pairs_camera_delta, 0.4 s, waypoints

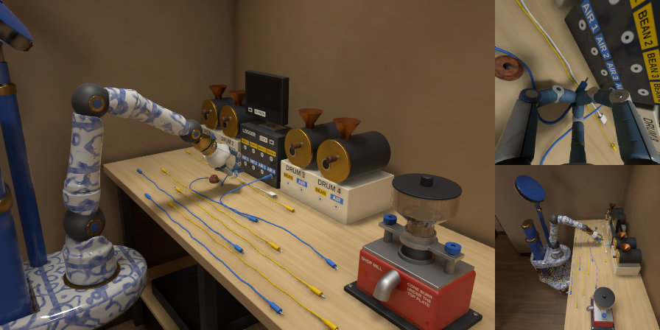R -40 23 1529, 55 51 66, 81 -14 -57, 1, tips 0 -11 133, 5 2 130, -8 6 133. Base. Camera 599, -1 -94 -34

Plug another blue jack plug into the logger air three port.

position x=+35 y=+13 z=+6 rotation rx=+0.8 ry=+4.7 rz=+1.5 grip=-1 thumb thumb_x=+0 thumb_y=+7 thumb_z=-5 index index_x=-7 index_y=-3 index_z=-5 middle middle_x=+10 middle_y=-7 middle_z=-8
